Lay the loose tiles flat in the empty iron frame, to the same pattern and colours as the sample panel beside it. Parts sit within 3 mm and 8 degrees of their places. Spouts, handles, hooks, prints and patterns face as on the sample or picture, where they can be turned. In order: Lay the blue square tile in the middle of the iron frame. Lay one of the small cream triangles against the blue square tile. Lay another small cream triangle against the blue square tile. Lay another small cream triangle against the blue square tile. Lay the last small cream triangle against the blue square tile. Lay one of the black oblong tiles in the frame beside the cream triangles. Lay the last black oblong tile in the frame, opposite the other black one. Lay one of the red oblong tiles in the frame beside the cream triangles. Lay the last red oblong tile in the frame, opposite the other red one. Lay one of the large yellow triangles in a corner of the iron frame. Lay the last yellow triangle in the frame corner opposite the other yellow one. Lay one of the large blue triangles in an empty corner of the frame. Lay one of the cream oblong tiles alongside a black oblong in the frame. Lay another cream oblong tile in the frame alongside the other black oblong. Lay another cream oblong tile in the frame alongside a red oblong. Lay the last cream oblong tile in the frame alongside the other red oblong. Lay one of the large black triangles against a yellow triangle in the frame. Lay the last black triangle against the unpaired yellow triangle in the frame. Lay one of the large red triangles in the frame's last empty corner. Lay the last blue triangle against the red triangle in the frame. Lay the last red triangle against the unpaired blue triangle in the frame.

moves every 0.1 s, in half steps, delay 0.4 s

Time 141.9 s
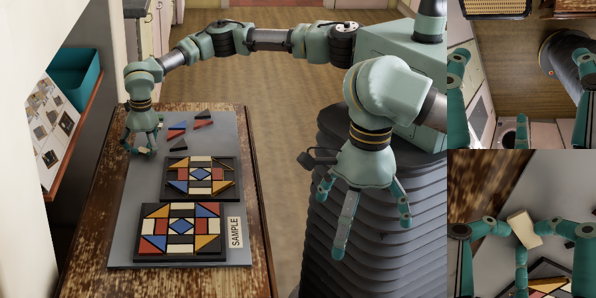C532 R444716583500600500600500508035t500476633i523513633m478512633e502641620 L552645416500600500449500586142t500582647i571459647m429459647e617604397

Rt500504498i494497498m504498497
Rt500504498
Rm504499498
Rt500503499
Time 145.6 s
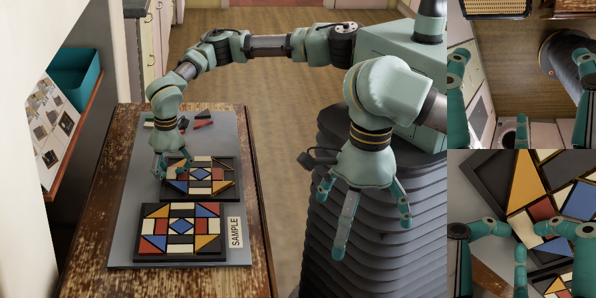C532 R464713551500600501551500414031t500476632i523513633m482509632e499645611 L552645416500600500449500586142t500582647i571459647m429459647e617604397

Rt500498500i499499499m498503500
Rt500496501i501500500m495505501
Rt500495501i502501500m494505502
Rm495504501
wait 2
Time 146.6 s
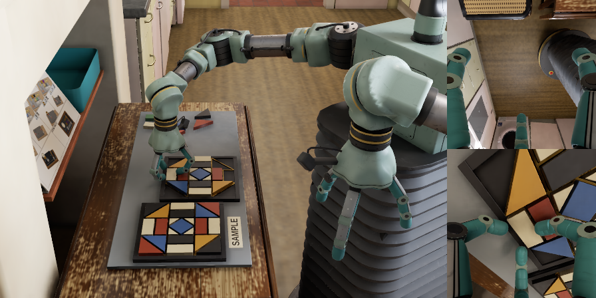C532 R464713551500600501551500414041t500471633i525514633m475514633e499645611 L552645416500600500449500586142t500582647i571459647m429459647e617604397

R500486503500498500500
R498478514500492500500
R494474533500482500500
R488480563500466500500
R481488590500450500500
R476494611500438500500
R471498621500432500500
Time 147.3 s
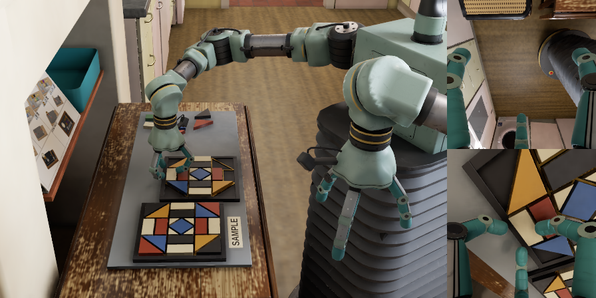C532 R463711552500600501553500415041t500471633i525514633m475515633e499643613 L552645416500600500449500586142t500582647i571459647m429459647e617604397

R470498627500428500500
R469498628500428500500
R470496630500426500500
R471496629500426500500
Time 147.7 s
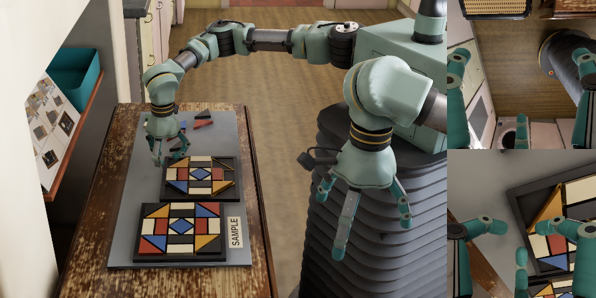C532 R460709568500600501576500435041t500471633i525514633m475515633e504639624 L552645416500600500449500586142t500582647i571459647m429459647e617604397

R471498629501426502500
R470500627501428502500
R473506620501432502500
R476508608500438500500
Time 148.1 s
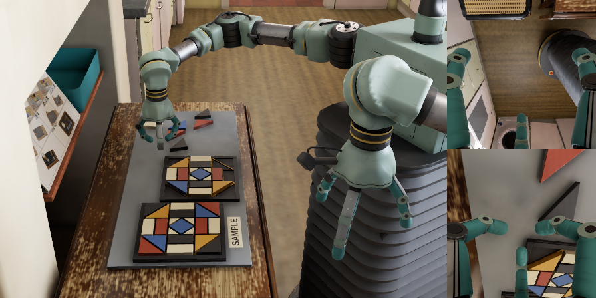C532 R454709591501600500597500475041t500471633i525514633m475515633e510637633 L552645416500600500449500586142t500582647i571459647m429459647e617604397

R482512582500450500500
R488510555500466500500
R495506528501482502500
hold
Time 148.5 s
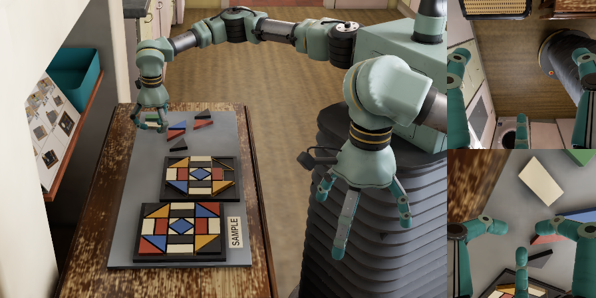C532 R448710613500600500598500517041t500471633i525514633m475515633e513636636 L552645416500600500449500586142t500582647i571459647m429459647e617604397

R501498502
hold
hold
hold
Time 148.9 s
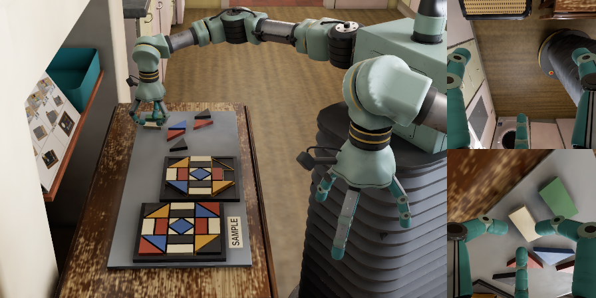C532 R445713623500600500593500536041t500471633i525514633m475515633e513637636 L552645416500600500449500586142t500582647i571459647m429459647e617604397

hold
hold
R505496497
hold
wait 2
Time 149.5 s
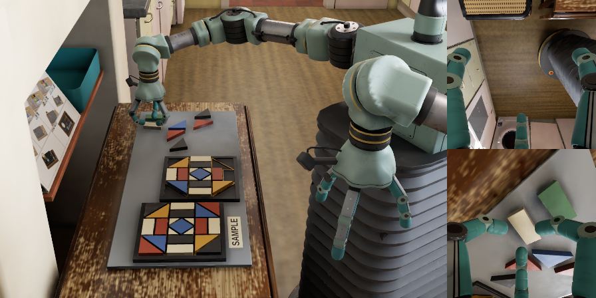C532 R445713623500600500593500537041t500471633i525514633m475515633e513637636 L552645416500600500449500586142t500582647i571459647m429459647e617604397

R502502499500498500500
R503510498
R503514498
R504512499
R503506500
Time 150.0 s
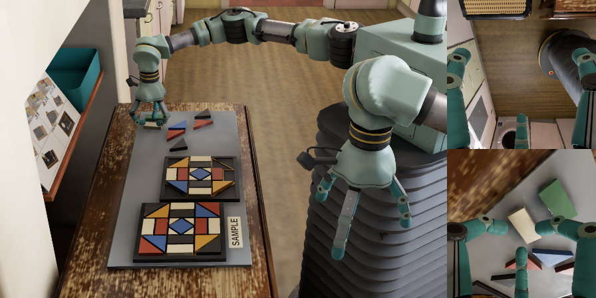C532 R446713623500600500593500537041t500471633i525514633m475515633e513637636 L552645416500600500449500586142t500582647i571459647m429459647e617604397

R502502499
hold
hold
hold
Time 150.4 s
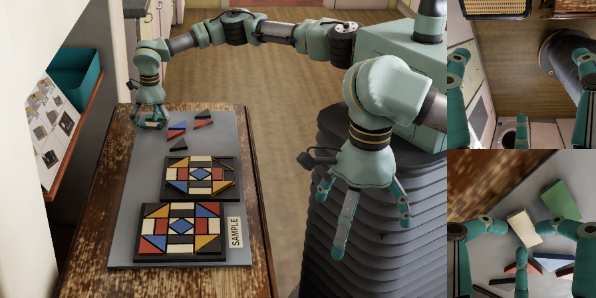C532 R446716623500600500593500537041t500471633i525514633m475515633e513638636 L552645416500600500449500586142t500582647i571459647m429459647e617604397

Rt500506500i496498500m504498500
Rt500507500m504497500
Ri496497500m504497500
Rt500499500i500499500m504497500
Rt500498499i500500499m505498500
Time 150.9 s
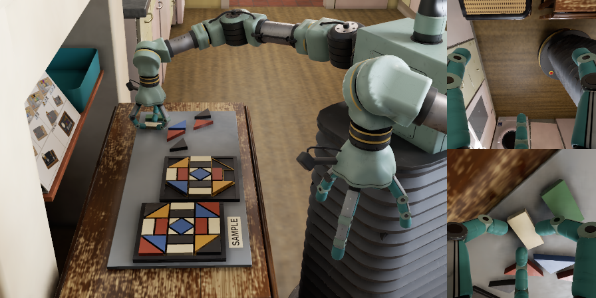C532 R446716623500600500593500537040t500472633i524514633m476514633e513638635 L552645416500600500449500586142t500582647i571459647m429459647e617604397

Rm505498500
Rm506498499
Rt500501499i498499499m502500498
Rt500504499i495497498m504499497
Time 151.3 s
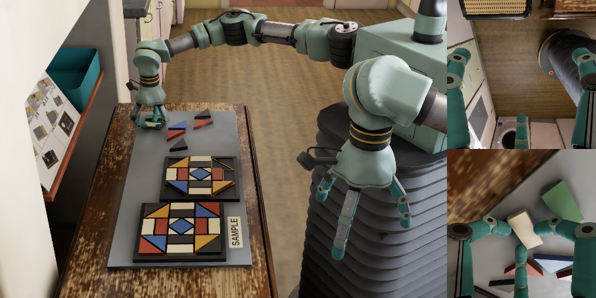C532 R446716623500600500593500537034t500475633i523513633m480511633e513638635 L552645416500600500449500586142t500582647i571459647m429459647e617604397

Rt500504499i494497498m504498497
Rt500503499
Rm504499498
hold
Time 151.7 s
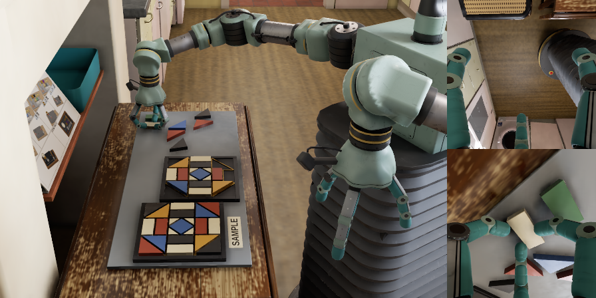C532 R446716623500600500593500537032t500475632i523513632m482509632e513638635 L552645416500600500449500586142t500582647i571459647m429459647e617604397

hold
R503492500
R504486499
R505478497
R509470491498504501500
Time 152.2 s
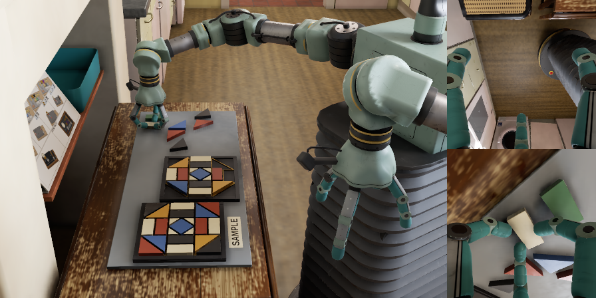C532 R446716623500600500593500537030t500477632i523513633m483508632e513638635 L552645416500600500449500586142t500582647i571459647m429459647e617604397

R520466476498512501500
R535464460500524500500
R554464434500536500500
R569466414500548500500
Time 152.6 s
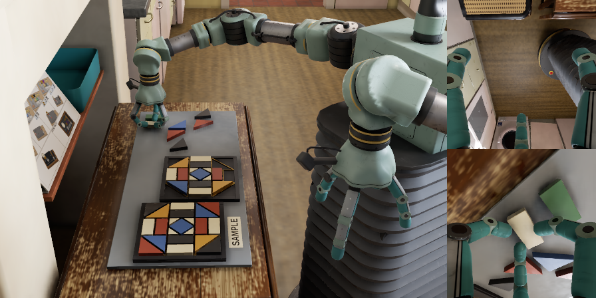C532 R446714623500600500593500537030t500477632i523513633m483508632e513637636 L552645416500600500449500586142t500582647i571459647m429459647e617604397

R581474400500556500500
R588484393499562498500
R591492390499564498500
R590496389499564498500
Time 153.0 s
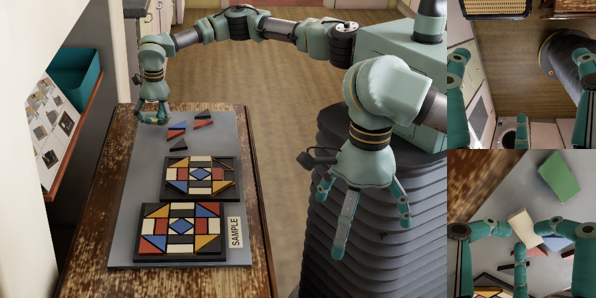C532 R452708614499600500597501522030t500477632i523513633m483508632e518635641 L552645416500600500449500586142t500582647i571459647m429459647e617604397

R590498389500562500500e480502482
R590498389499564498500
R589496390499564498500
R590496392499564498500
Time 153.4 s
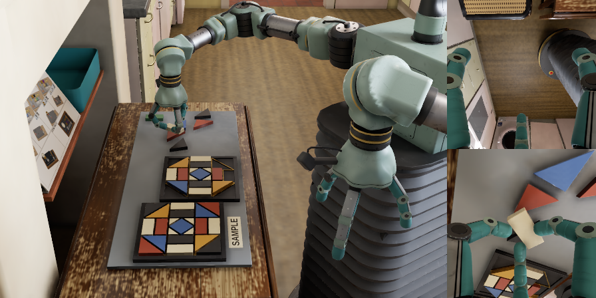C532 R467706596499600500599501485030t500477632i523513633m483508632e519635642 L552645416500600500449500586142t500582647i571459647m429459647e617604397

R589500390500564500500
R590506392500562500500
R579510401499558498500
R570514418499548498500
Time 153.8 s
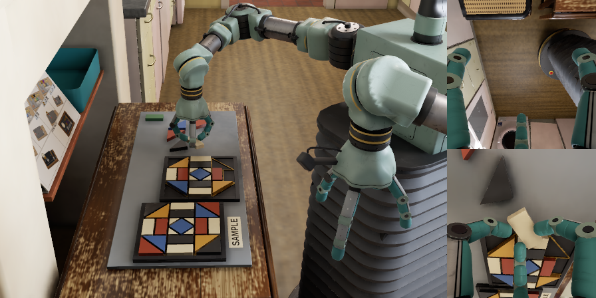C532 R483706576500600500586500449029t500477632i523513633m483507632e514636637 L552645416500600500449500586142t500582647i571459647m429459647e617605397

R548512443499536498500
R532510465500522500500
R516504484
hold
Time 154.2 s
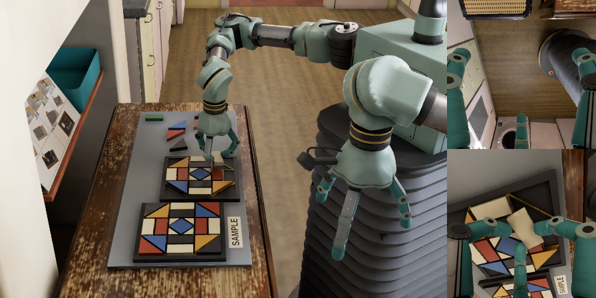C532 R498707558500600501562501422029t500477632i523513633m483507631e506642625 L552645416500600500449500586142t500582647i571459647m429459647e617604397

R503498500
hold
hold
hold
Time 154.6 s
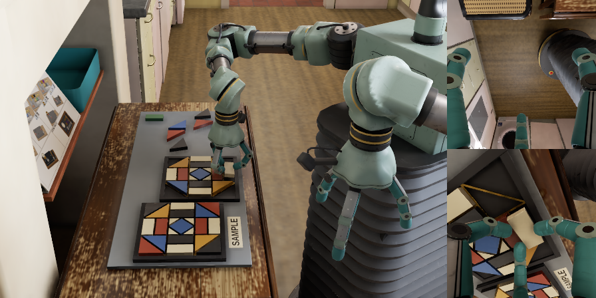C532 R503709551500600501551501414029t500477632i523513633m483507631e503644621 L552645416500600500449500586142t500582647i571459647m429459647e617604397

hold
R500498503
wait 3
R502502499
R502506499500502500500
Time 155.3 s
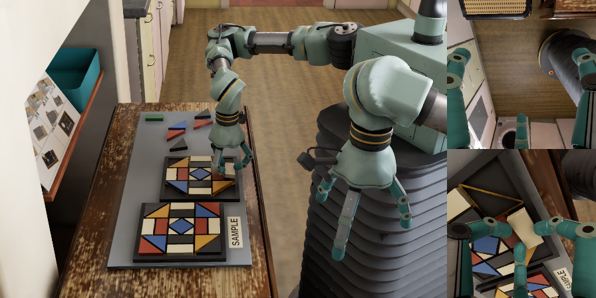C532 R503710551500600501551500414029t500477632i523513633m483507631e504644621 L552645416500600500449500586142t500582647i571459647m429459647e617605397

R502512499
R503514500
R503514500
R501510502
hold
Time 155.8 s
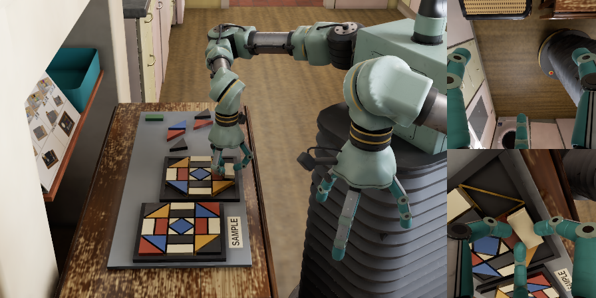C532 R503710551500600501551500414029t500477632i523513633m483507631e504645621 L552645416500600500449500586142t500582647i571459647m429459647e617605397

hold
R503498500
hold
hold
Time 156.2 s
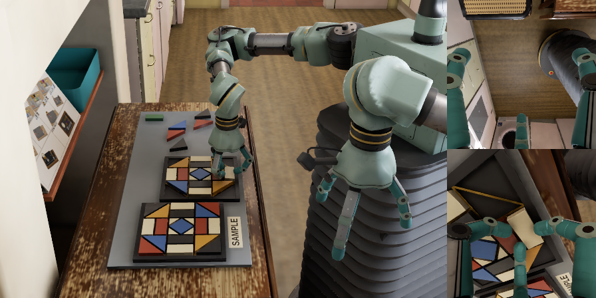C532 R503713551500600501551500414029t500477632i523513633m483507631e504646621 L552645416500600500449500586142t500582647i571459647m429459647e617605397

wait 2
Rt500499500i496498498m501502500
Rt500497501i498499499m497504501
Rt500496501i500500499m494506501
Rt500496501m494506501
Rm495504500
Rt500499500m498502500
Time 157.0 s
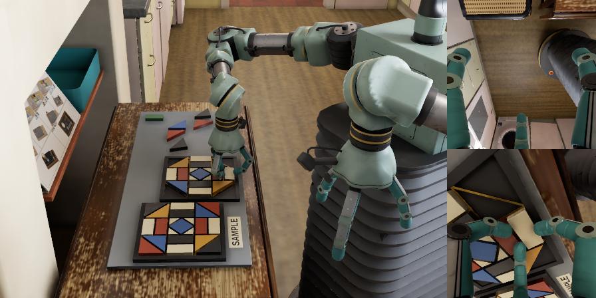C532 R503713551500600501551500414030t500477632i523513633m483508632e504646621 L552645416500600500449500586142t500582647i571459647m429459647e617604397

Rm499500500
hold
hold
R501496502
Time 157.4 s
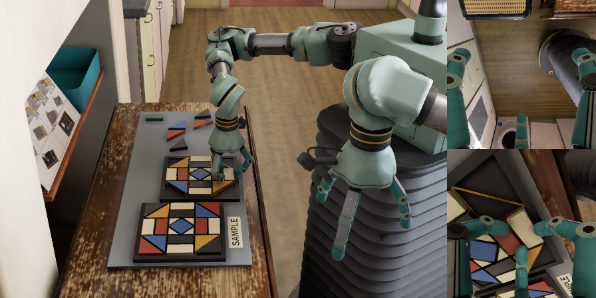C532 R503713551500600501551500414038t500473633i523513632m477514632e504646621 L552645416500600500449500586142t500582647i571459647m429459647e617605397

R500488503
R497480507500498500500
R485476520500492500500
R469478539500484500500
R449484566500474500500
R432492588498466501500
R421496603498460501500
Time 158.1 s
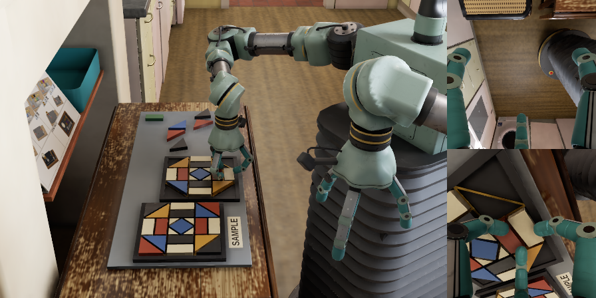C532 R503711552500600501551500414038t500473633i523513632m476513632e504645622 L552645416500600500449500586142t500582647i571459647m429459647e617605397

R414498610500458500500
R413500612500456500500
R414504610501456502500
R422508600501460502500
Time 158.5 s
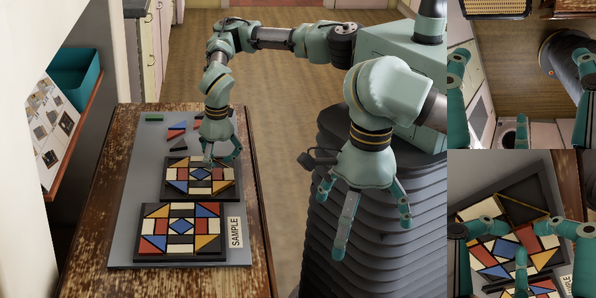C532 R493709564500600500565500424038t500473633i523513632m476513632e511640633 L552645416500600500449500586142t500582647i571459647m429459647e617605397

R436510585501464502500
R454512560500474500500
R472510537501484502500
hold
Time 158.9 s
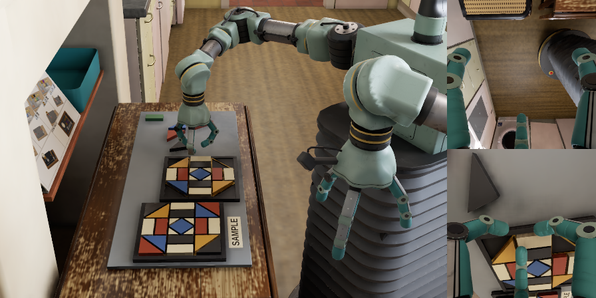C532 R477710583500600500582500443038t500473633i523513632m476513632e517637641 L552645416500600500449500586142t500582647i571459647m429459647e617605397

R498500504501498502500
hold
hold
hold
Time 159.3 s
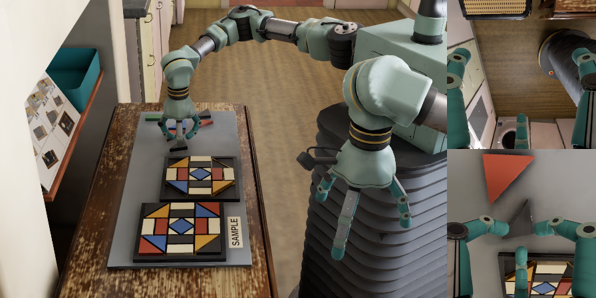C532 R469712594500600500590500456038t500473633i523513632m476513632e518637641 L552645416500600500449500586142t500582647i571459647m429459647e617605397

hold
hold
R503496498
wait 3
R508502497500506500500
R512510496500510500500
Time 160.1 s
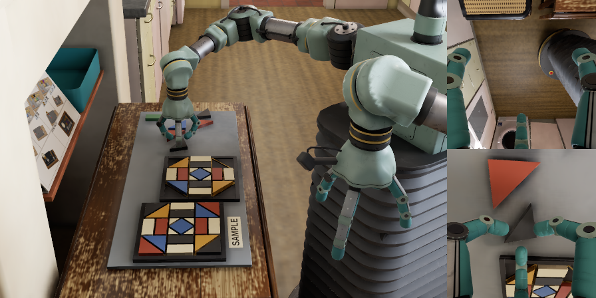C532 R469713594500600500590500456038t500473633i523513632m476513632e518637641 L552645416500600500449500586142t500582647i571459647m429459647e617605397

R512514496500510500500
R507512500
R504508499
R503504500
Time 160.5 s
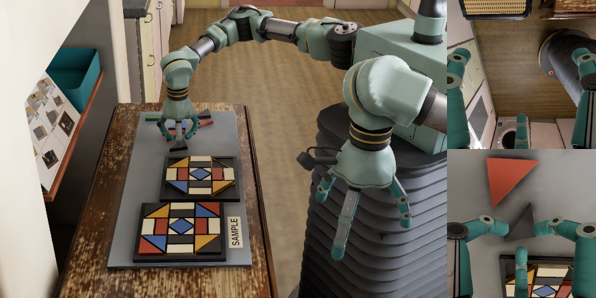C532 R469713593500600500589500454038t500473633i523513632m476513632e518637641 L552645416500600500449500586142t500582647i571459647m429459647e617605397

hold
hold
hold
Rt500505500i496498500m504498500
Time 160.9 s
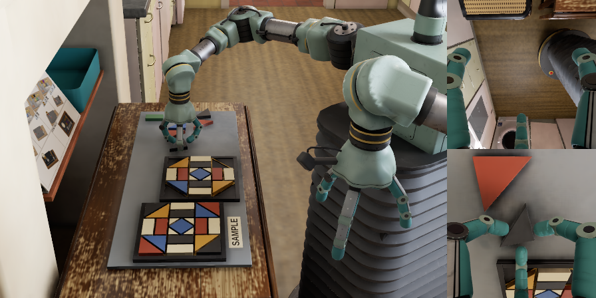C532 R470716593500600500588500452038t500473633i523513632m476513632e518638641 L552645416500600500449500586142t500582647i571459647m429459647e617605397

hold
Rt500505500m504498500
Rt500503500i496498500m504498500
Rt500503500i496498500m504498500
Rt500498500i501500500m502499500
Rt500500499i498498498m503498498
